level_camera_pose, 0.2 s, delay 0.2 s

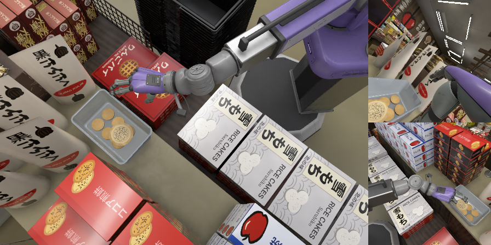R -160 765 328, -56 83 3, -83 -56 7, 93, tips 15 -10 122, 24 104 119, 6 105 123, -9 31 78, -18 32 70. Camera 960, 0 95 30, 100 0 0
R460691332444583503417444507093t500500500i500500500m500500500r500500500l500500500

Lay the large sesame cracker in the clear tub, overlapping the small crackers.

R468687342430571500429430500093r500500499l501500500
